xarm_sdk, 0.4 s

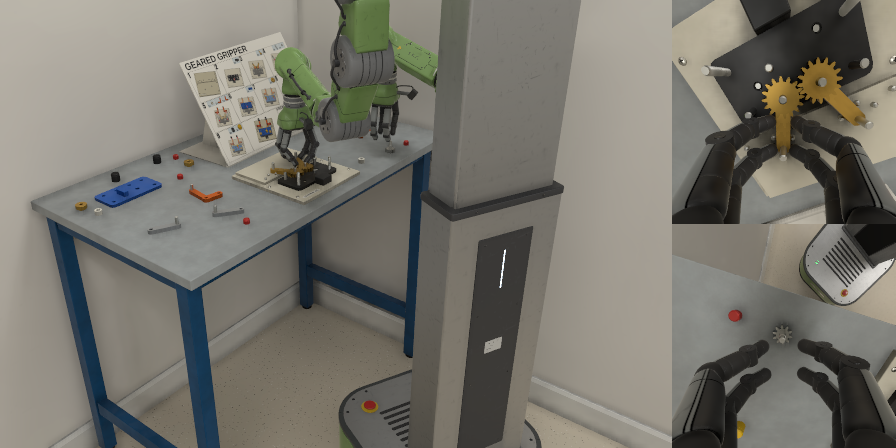R 478 -90 55, 0 0 -100, -68 73 0, 31, tips 19 -23 147, 18 23 147, -18 23 147, -18 -23 146. L 471 180 33, -1 -1 -100, 2 100 -1, 15, tips 19 14 146, 18 -17 147, -18 -15 146, -18 14 146. Base. Camera -1126 855 776, 79 -39 -48, -45 -90 -1
right.set_servo_cartesian([477.6, -90.2, 54.9, -180.0, 0.1, -136.8])
right.set_gripper_position(208)
right.move_thumb(18.5, -23.5, 146.5)
right.move_index(18.4, 23.3, 146.9)
right.move_middle(-18.4, 23.1, 146.6)
right.move_ring(-18.4, -23.5, 146.5)
left.set_servo_cartesian([471.0, 179.6, 32.6, -179.5, -0.7, 179.1])
left.set_gripper_position(100)
left.move_thumb(18.8, 14.3, 146.3)
left.move_index(18.4, -16.6, 146.6)
left.move_middle(-18.4, -14.5, 146.2)
left.move_ring(-18.4, 14.1, 146.1)
base.move(0.0, 0.0, 0.0)

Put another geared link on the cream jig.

right.set_servo_cartesian([477.9, -90.4, 54.8, -180.0, 0.0, -136.8])
right.set_gripper_position(211)
right.move_thumb(18.5, -23.7, 146.6)
right.move_index(18.4, 23.7, 147.0)
right.move_middle(-18.4, 23.5, 146.7)
right.move_ring(-18.4, -23.4, 146.8)
left.set_servo_cartesian([470.5, 179.7, 44.2, -179.5, -0.8, 179.3])
left.set_gripper_position(279)
left.move_thumb(18.8, 26.0, 146.3)
left.move_index(18.4, -31.2, 146.0)
left.move_middle(-18.4, -32.2, 146.0)
left.move_ring(-18.4, 28.8, 146.0)
base.move(-0.1, 0.1, 0.0)
